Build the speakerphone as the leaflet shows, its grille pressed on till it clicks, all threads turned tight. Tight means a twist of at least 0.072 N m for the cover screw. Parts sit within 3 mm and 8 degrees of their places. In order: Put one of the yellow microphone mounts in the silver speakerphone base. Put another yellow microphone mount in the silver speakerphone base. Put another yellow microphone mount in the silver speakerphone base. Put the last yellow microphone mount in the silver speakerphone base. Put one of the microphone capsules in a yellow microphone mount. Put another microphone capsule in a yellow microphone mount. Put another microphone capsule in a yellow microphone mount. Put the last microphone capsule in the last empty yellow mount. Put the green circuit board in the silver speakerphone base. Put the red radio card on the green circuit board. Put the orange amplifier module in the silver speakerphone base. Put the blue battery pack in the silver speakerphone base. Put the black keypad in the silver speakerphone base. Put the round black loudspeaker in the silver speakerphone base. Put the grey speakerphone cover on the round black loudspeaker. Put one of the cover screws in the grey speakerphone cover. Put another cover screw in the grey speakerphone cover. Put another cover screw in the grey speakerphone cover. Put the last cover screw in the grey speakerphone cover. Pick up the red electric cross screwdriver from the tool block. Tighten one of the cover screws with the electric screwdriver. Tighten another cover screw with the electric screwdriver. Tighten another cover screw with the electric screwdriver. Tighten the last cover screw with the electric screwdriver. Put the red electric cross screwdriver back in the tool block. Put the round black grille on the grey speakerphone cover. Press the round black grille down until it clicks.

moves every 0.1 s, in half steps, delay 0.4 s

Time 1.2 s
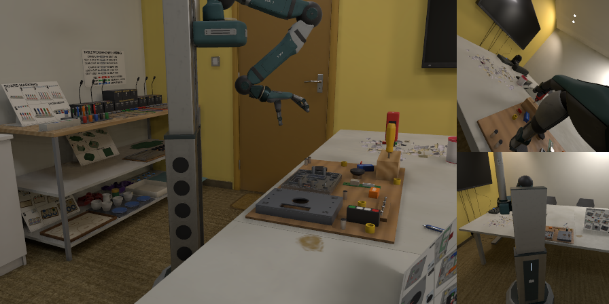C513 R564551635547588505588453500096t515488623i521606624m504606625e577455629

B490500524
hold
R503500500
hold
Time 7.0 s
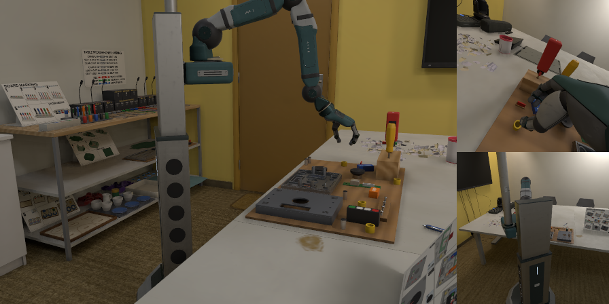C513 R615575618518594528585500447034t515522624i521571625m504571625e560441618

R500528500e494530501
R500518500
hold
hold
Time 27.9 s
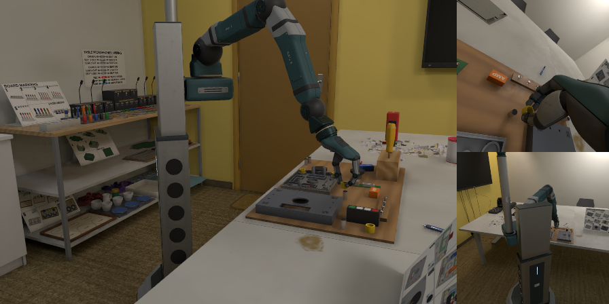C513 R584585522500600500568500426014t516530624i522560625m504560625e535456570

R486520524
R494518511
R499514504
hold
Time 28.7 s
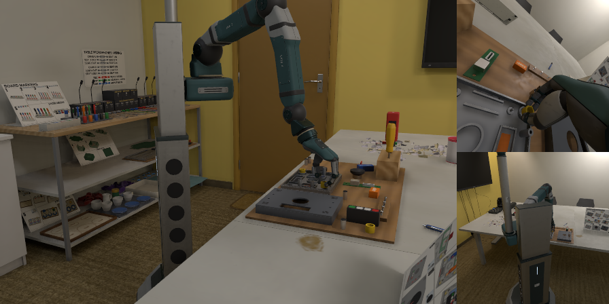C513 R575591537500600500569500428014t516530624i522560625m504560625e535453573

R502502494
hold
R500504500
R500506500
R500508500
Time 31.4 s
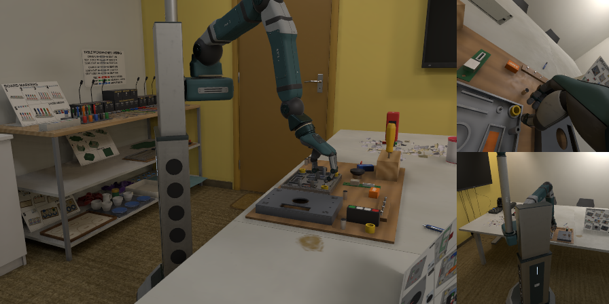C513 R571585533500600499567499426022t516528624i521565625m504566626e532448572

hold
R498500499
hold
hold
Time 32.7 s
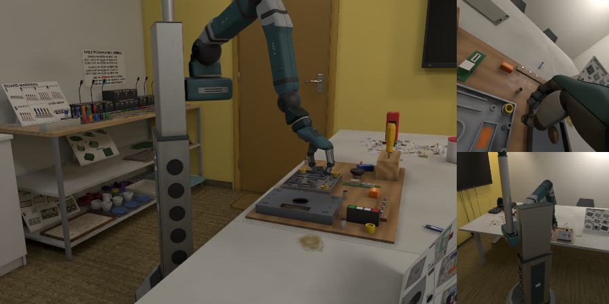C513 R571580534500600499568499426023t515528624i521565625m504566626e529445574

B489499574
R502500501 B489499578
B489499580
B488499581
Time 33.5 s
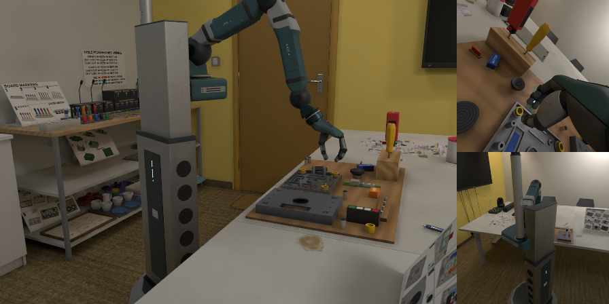C513 R591580580500600499591499459023t515528624i521565625m504566626e537445600

B491499567
B491499560
R500500500 B492499553
B494500545
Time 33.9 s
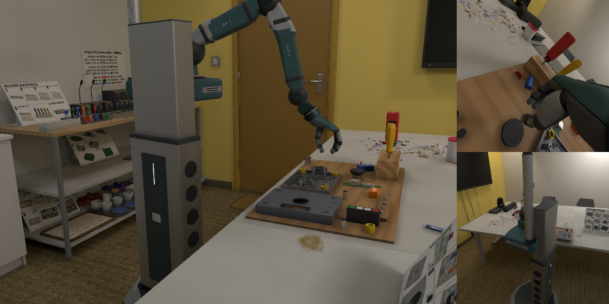C513 R594580609501600499598499482023t515528624i521565625m504566626e537445616

B495500536
R502500501 B496500527
R501500498 B497500517
R500500497 B498500507
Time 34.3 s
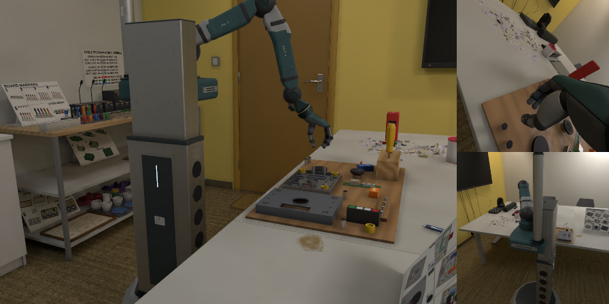C513 R591580632501600499600499501023t515528624i521565625m504566626e534445629

B496500501
B488500499
B478500499
B469500500
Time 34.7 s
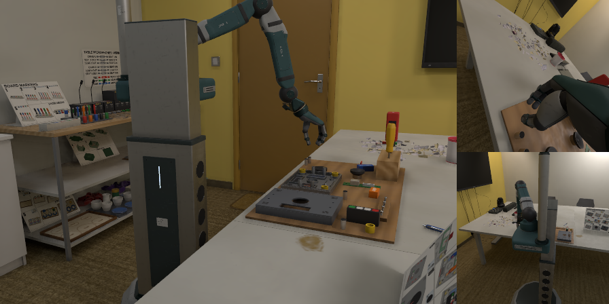C513 R589580642501600499600499509023t515528624i521565625m504566626e531445634

B460500501
B452500501
B445500501
B440500501
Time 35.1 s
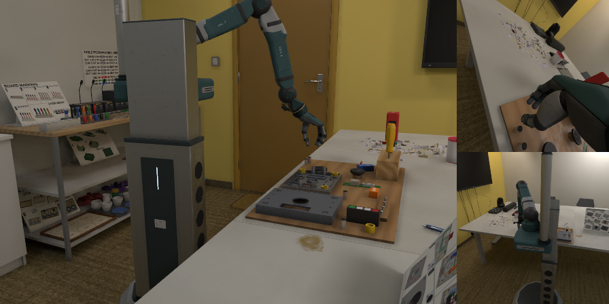C513 R587581638501600499600499509023t515528624i521565625m504566626e530445629

B436500501
B434500500
B433500500
B433500500
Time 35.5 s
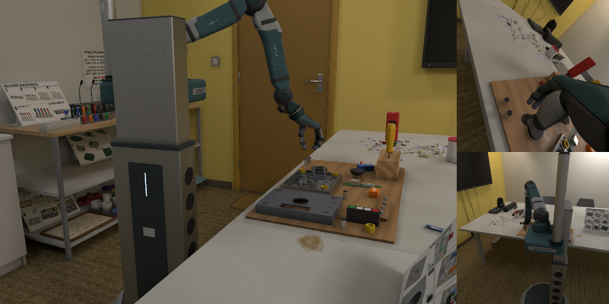C513 R579580618501600499600499509023t515528624i521565625m504566626e522445610

B435500500
B439500500
B444500500
B450500500
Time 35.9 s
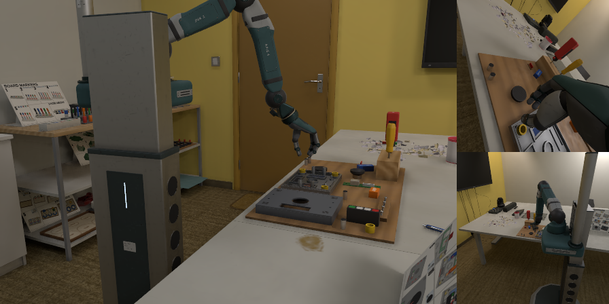C513 R569580591501600499600499510023t515528624i521565625m504566626e512445583

B458500500
B466500500
B475500500
B485500500
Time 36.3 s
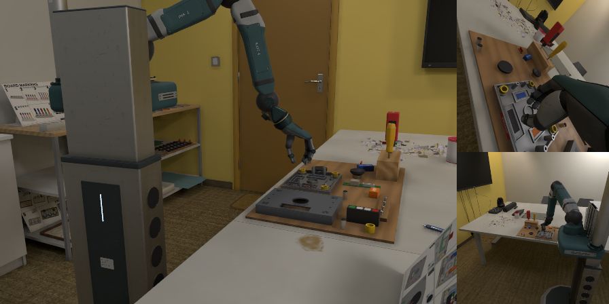C513 R559580566501600499600499510023t515528624i521565625m504566626e502445558

hold
hold
hold
hold
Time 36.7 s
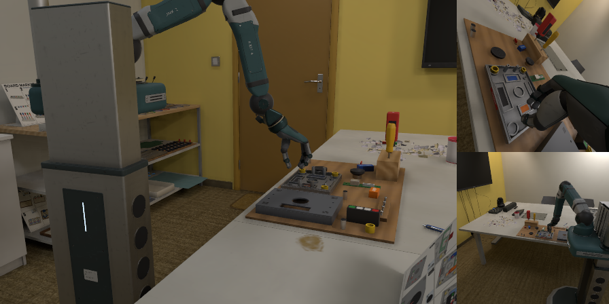C513 R553580551501600499600499510023t515528624i521565625m504566626e496445543

hold
hold
R501500498t500499500i500501500m500501500
R504500485500504500500t500494500i500506500m500506500
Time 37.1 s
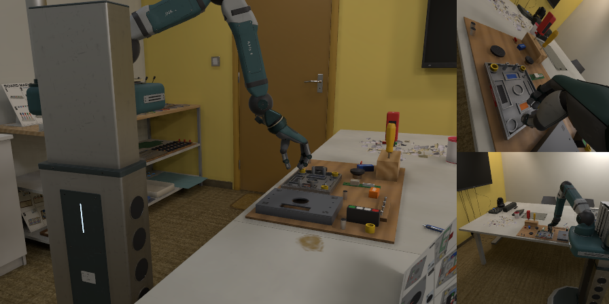C513 R553580551501600499600499510023t515528624i521565625m504566626e496445542

R511502470500508500500
R519504447500512500500
R526504429500516500500
R532504415500518500500
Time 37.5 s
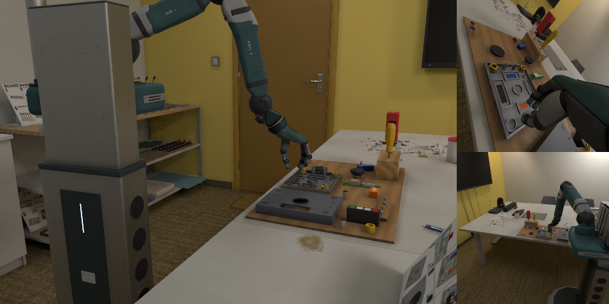C513 R553580550501600499600499510023t515528624i521566625m504566626e496445542

R533504406500518500500
R533504404500518500500
R534504402500518500500
R534504402500518500500
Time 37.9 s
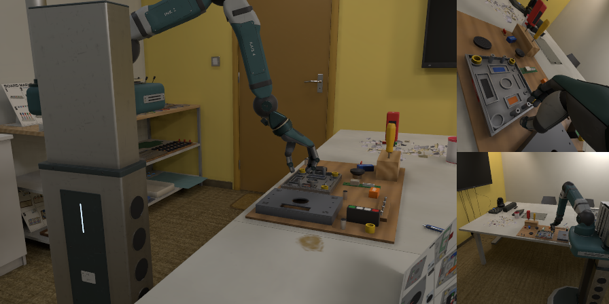C513 R557581540501600500600499501034t515522624i521571625m504572626e497446536

R534506402500516500500
R533504404498516499500
R533504404500516500500
R533504404500516500500
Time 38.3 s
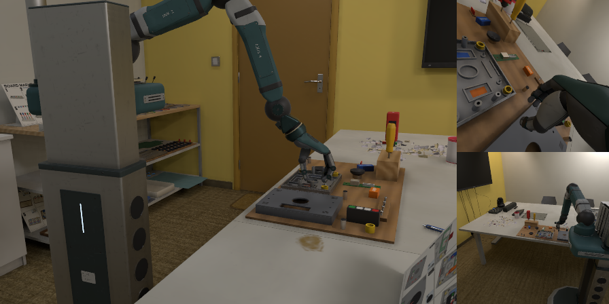C513 R565582519500600500599500487034t515522624i521571625m504572626e498450525

R533506404498514499500
R532506405498514499500
R531506407500514500500
R527508417500512500500
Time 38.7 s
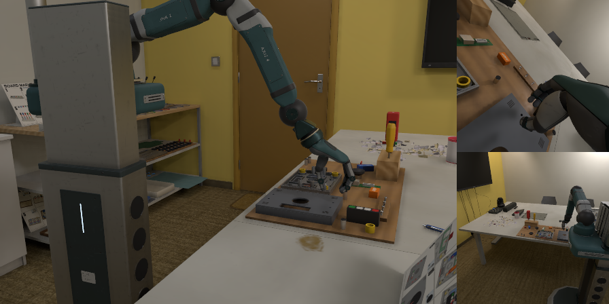C513 R572583499500600500597500474034t515522624i521571625m504572626e499456515

R524510427498508499500
R519514444498506499500
R514516457498506499500
R507518475
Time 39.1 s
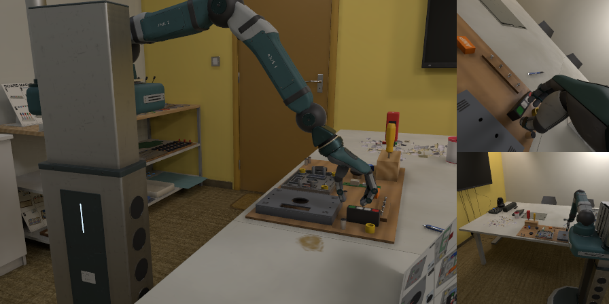C513 R580585478499600500593501464034t515522624i521571625m504572626e498465506

R503516490
R500510497
hold
hold
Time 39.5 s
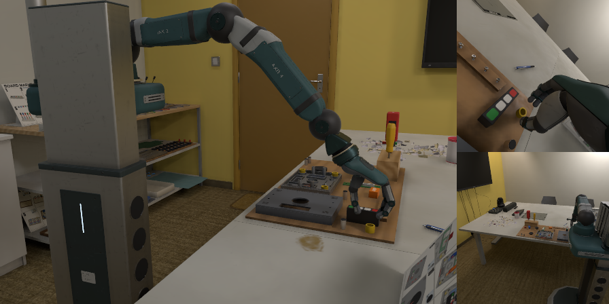C513 R584588465499600500591501459034t515522624i521571625m504572626e498475501

hold
R503504505500500500500
R506508512
R504516511500498500500
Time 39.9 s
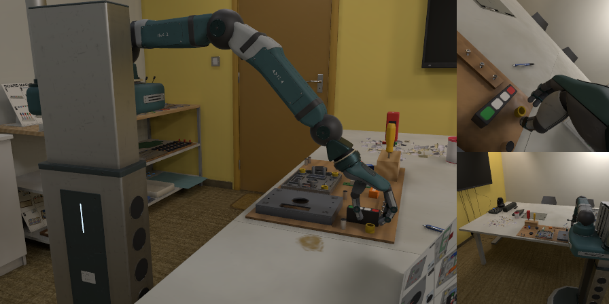C513 R585590464500600500591500458034t515522624i521571625m504572626e498478500

R502522504
R500520500
R500514500
R500506500
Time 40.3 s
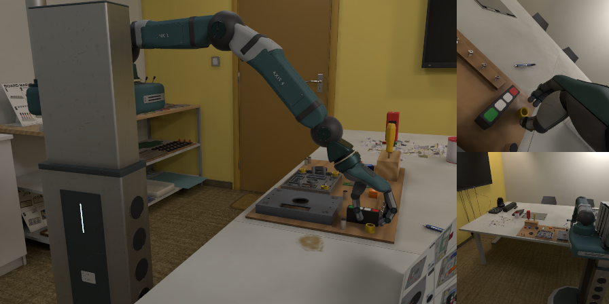C513 R586591466500600500591500459034t515522624i521571625m504572626e499479500

hold
hold
Rt500505500i500495500m500494500
hold
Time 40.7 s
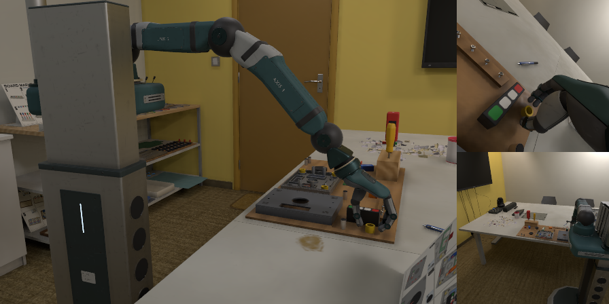C513 R586595466500600500591500459034t515522624i521571625m504572626e499482501

Ri500495500m500494500
Rt500504500i500495500m500494500
Rt500503500i500495500m500494500
Rt500504500i500495500m500494500
Rt500504500i500495500m500494500
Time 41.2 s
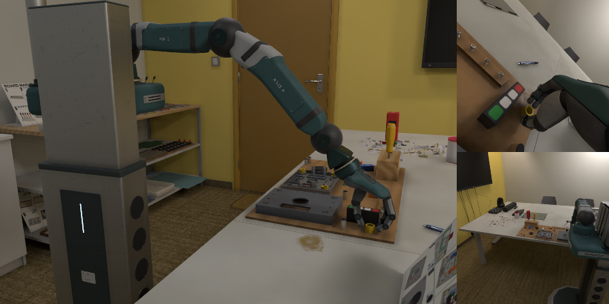C513 R586595466500600500591500459026t515526624i521567625m504567626e499483501

Rt500499500i500494500m500499499
Rt500502500i500498500m500498499
Rt501507498i499497498m500498498
Rt501511497i499496498m500497499
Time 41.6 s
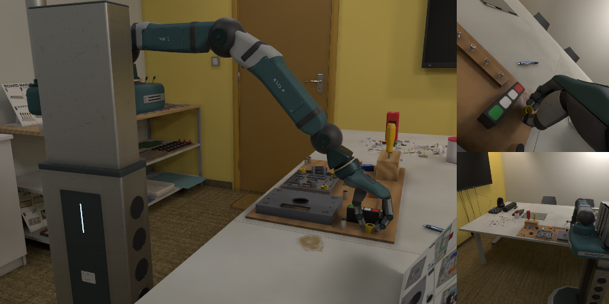C513 R586595466500600500591500459017t515529624i521562626m504561626e499483501

Rt501509498i499497498
R499492502i500495499m500496499
R498476503
R491460511t500507498
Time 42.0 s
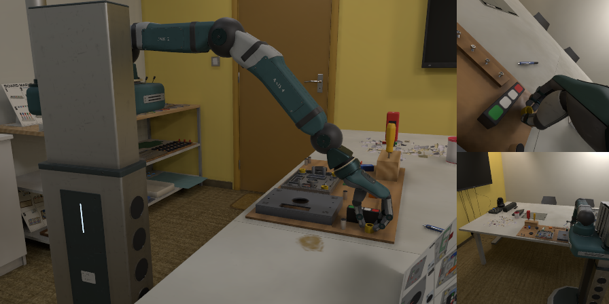C513 R586595466500600500591500459015t515529624i521560625m504559625e499483501

R479450527500498500500
R464454548500496500500
R451466565500494500500
R445480576500492503500t500510498i499495498
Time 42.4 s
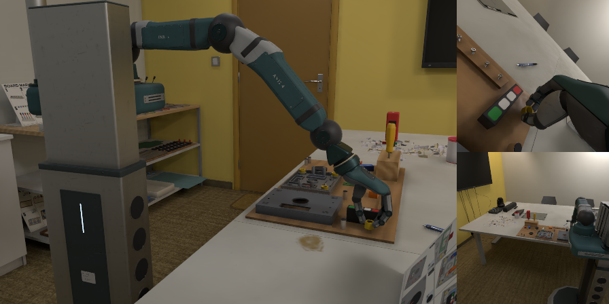C513 R585592466500600500591500459015t516530624i521560626m504559626e499480501

R441492581500490503500i499494498
R438498584500490500500t500511497
R438500584500490500500
R438500584500488503500
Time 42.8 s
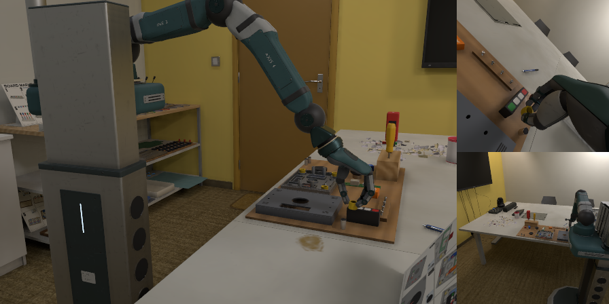C513 R576583478501600500593499463015t516530624i521560626m504559626e497463504

R440502585500488503500m500496498
R443502588502486501500
R448500591502484501500
R458500595502482501500
